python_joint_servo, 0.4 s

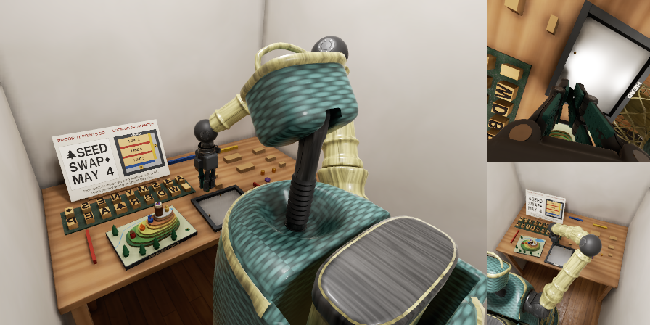R joints 144 26 34 121 -52 -52 -39, 610 -118 104, 0 -1 -100, -99 -11 0, 11. Torso joints 516. Base. Camera -219 348 740, 69 -54 -49, -59 -80 5
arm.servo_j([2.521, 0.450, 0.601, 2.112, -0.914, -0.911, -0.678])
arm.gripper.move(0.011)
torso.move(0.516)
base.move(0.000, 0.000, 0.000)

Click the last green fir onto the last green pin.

arm.servo_j([2.500, 0.324, 0.734, 2.206, -0.908, -0.833, -0.661])
arm.gripper.move(0.000)
